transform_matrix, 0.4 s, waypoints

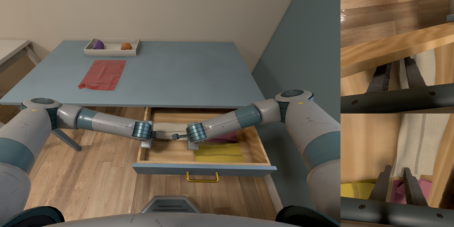R 500 -109 713, 38 -2 -93, 92 -4 38, 28. L 510 108 712, 37 -2 -93, 93 -4 37, 29. Base. Head 0 52. Camera 131 0 1431, 61 0 -79, 0 -100 0
right matrix: 0.048 0.925 0.377 0.500 0.999 -0.044 -0.017 -0.109 0.001 0.377 -0.926 0.713; gripper: 0.028
left matrix: 0.049 0.926 0.374 0.510 0.999 -0.045 -0.020 0.108 -0.002 0.375 -0.927 0.712; gripper: 0.029
base: 0.000 0.000 0.000
head: -0.002 0.908

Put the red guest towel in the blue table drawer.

right matrix: 0.039 0.951 0.306 0.492 0.999 -0.036 -0.014 -0.110 -0.003 0.306 -0.952 0.735; gripper: 0.029
left matrix: 0.040 0.952 0.302 0.501 0.999 -0.039 -0.008 0.108 0.004 0.302 -0.953 0.736
